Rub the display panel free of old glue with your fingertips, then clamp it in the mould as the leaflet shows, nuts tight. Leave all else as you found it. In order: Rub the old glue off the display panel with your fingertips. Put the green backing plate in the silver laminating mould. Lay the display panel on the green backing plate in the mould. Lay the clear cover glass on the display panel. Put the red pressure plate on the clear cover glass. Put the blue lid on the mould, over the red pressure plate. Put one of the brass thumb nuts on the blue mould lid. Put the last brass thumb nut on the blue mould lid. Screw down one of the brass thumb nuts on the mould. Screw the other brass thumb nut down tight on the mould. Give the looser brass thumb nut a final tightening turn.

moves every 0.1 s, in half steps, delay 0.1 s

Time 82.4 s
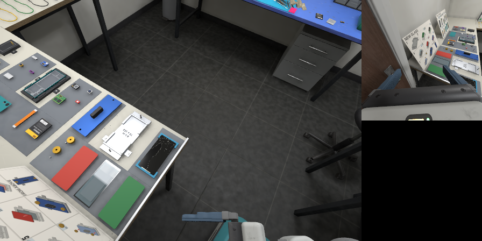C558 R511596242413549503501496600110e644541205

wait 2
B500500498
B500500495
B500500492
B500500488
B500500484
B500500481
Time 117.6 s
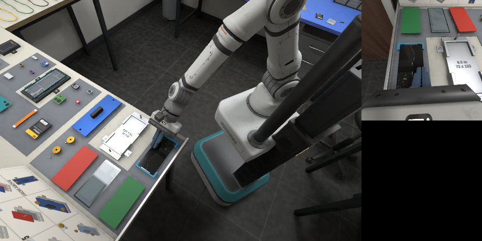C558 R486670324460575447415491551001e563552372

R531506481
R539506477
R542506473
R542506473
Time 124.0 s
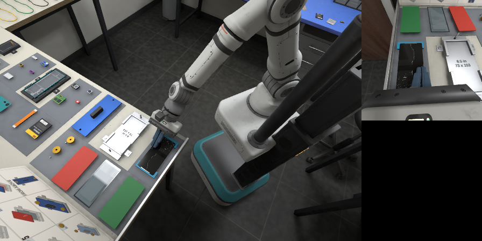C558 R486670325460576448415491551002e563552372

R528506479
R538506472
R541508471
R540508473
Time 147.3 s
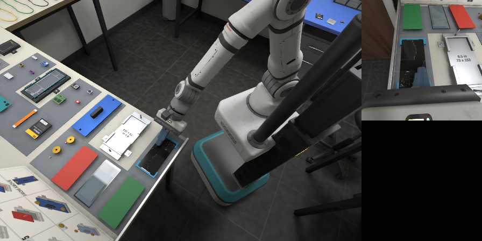C558 R492670326458575449416489552000e566550373

R540508473
R540508473
R542508473
R540508473
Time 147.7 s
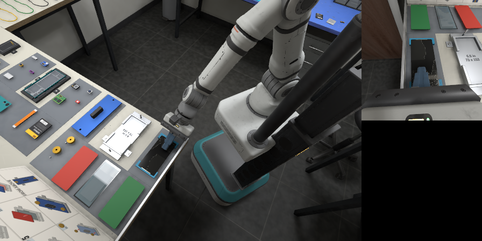C558 R498670322458575449416488553000e570548371

R529508482
hold
hold
hold
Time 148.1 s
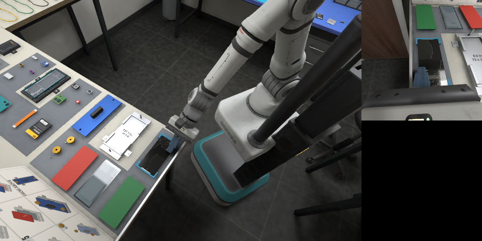C558 R502670319458575449416489552000e572548370

R490506505
R472506514
R457506522
R450506526
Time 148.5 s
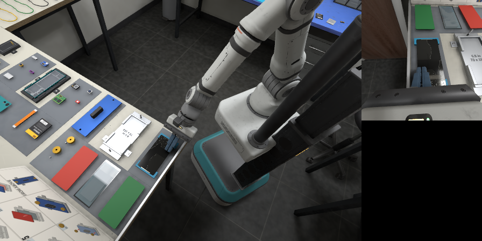C558 R500670321460575448415490551002e571548371

R449506528
R447506527
R447506527
R453506523
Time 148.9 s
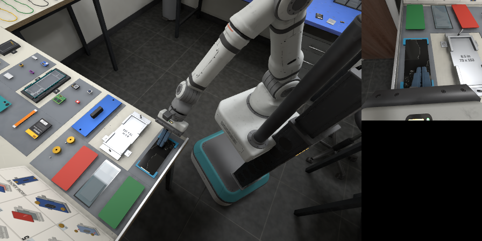C558 R492670326460576448415491551002e567550373

R479506508
R502506492
R523506482
R536506474
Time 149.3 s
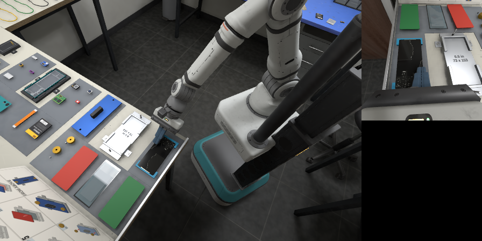C558 R489670328459575449415490552000e565551374

R543506472
R545506470
R545506470
R545506472
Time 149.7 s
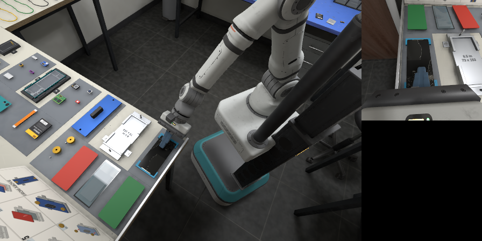C558 R496670323458575449416489552000e568549372

R545506472
R542506473
R517506486
R491506503
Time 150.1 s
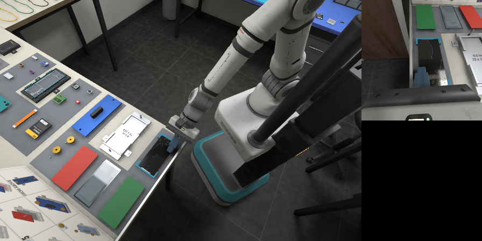C558 R503670319458575449416489553000e573547370

R470506516
R459506523
R457506522
R455506523
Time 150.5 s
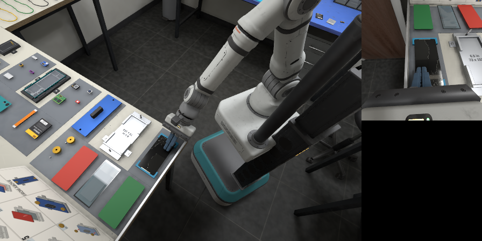C558 R498670322460575448415490551002e570548371

R454506525
R450506526
R450506524
R455506522
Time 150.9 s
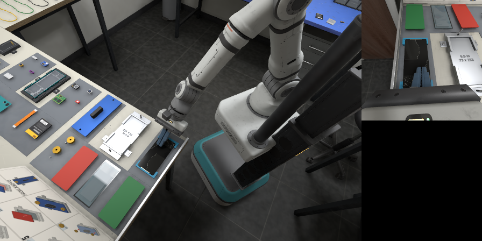C558 R491670326461576448415491551002e566550373

R481506507
R507506490
R528506477
R539506470
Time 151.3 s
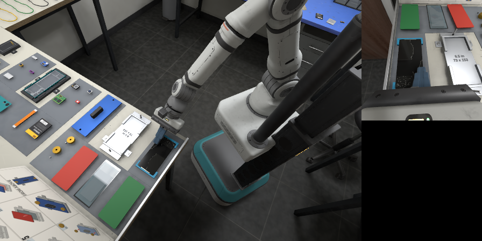C558 R489670328459575449415490552000e565551374

R543506470
R545506470
R543506472
R543506472
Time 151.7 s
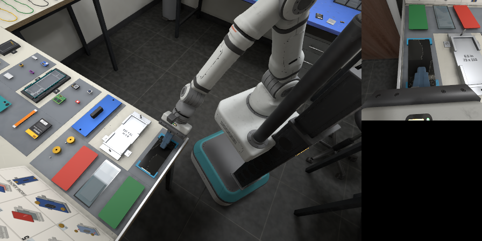C558 R496670323459575449416489552000e569549372

R543506472
R539506477
R511506493
R482506509
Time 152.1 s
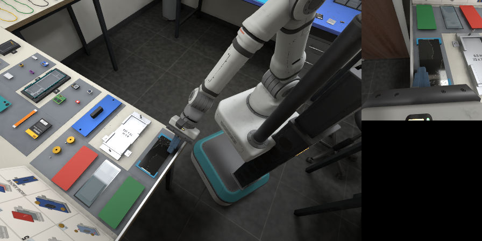C558 R503670319458575449416489552000e573547370

R465506518
R457506524
R455506523
R453506523
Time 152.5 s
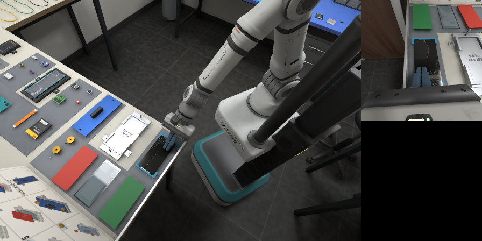C558 R498670323460575448415490552001e570548371

R453506523
R453506523
R455506522
R461506517
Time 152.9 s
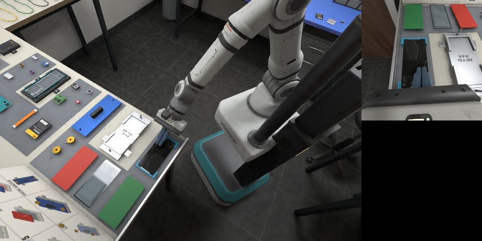C558 R491670327460576448415491551002e566550373

R482506503
R507506490
R523504480
R533506475
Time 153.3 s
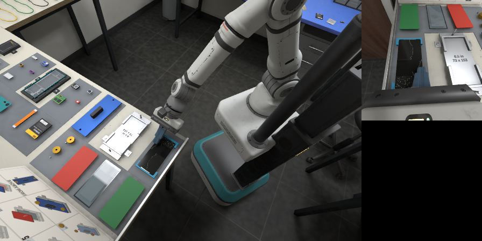C558 R489670328459575449415490552000e565551374

R538506472
R539506475
R540506473
R540506473
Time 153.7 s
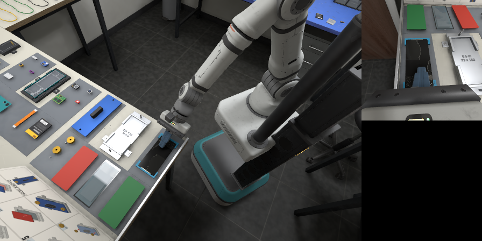C558 R495670324458575449416489552000e568549372

R540506473
R539506475
R529506482
hold
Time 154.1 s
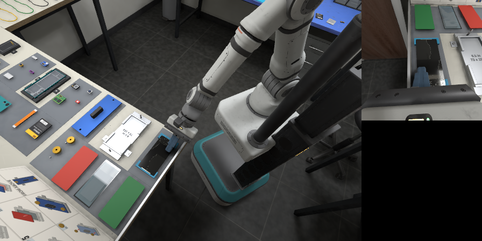C558 R502670320458575449416489552000e572548370

hold
hold
R489506507
R475506519
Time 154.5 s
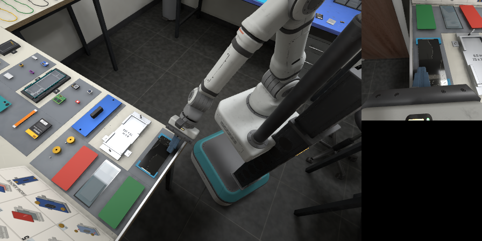C558 R502670319459575449415489552000e572548370

R463506532
R459508537
R454506538
R454506538
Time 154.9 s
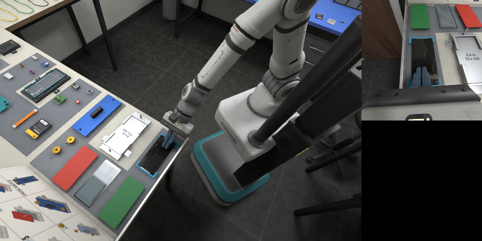C558 R497670324460575448415490551003e569549372

R451506541
R459506537
R487506515
R515506492
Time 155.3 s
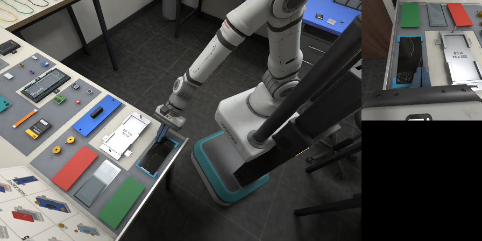C558 R490670331460575448415490551001e565550375

R534506479
R542506473
R545506472
R545506472
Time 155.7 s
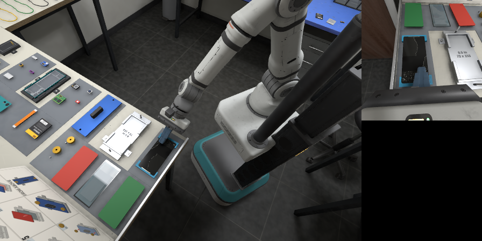C558 R495670328458575449416489552000e568549374

R545508472
R545508472
R544508474
R539508477
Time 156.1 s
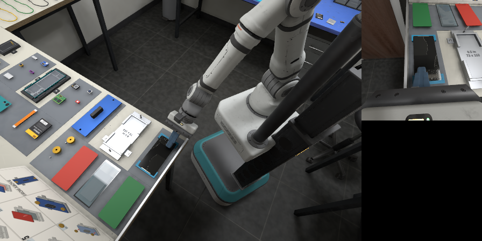C558 R502670324458575449416489553000e572547372

R516508490
R491506503
R472506514
R460506521
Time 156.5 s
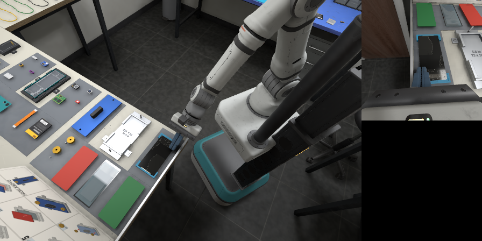C558 R504670323459575449415489552001e573547372

R457506522
R453506523
R452506525
R452506525
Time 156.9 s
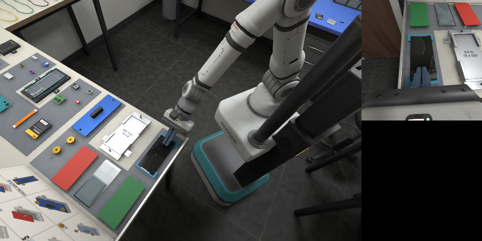C558 R497670327460575448415491551003e570548374

R452506525
R455506522
R479506506
R507506490
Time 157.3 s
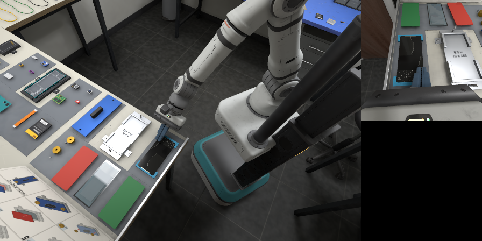C558 R490670332461575448415491551002e566550376

R528506477
R539506470
R541506469
R545506470
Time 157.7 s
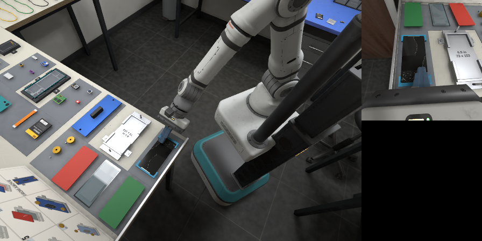C558 R494670329458575449416489552000e568549374

R545506470
R545506470
R545506472
R539508475
